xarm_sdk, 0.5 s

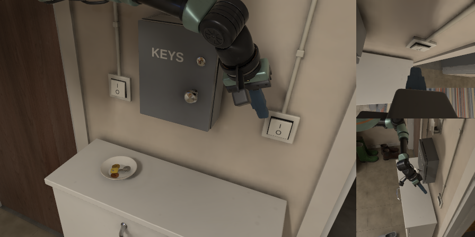R 446 -487 1197, 49 -32 -81, 0 -93 37, 0. Camera -117 -525 1479, 80 33 -50, 41 -91 5
arm.set_servo_cartesian([445.7, -487.3, 1197.4, 155.5, -27.3, 11.8])
arm.set_gripper_position(0)

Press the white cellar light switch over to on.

arm.set_servo_cartesian([460.4, -494.5, 1184.7, 155.0, -27.6, 12.3])
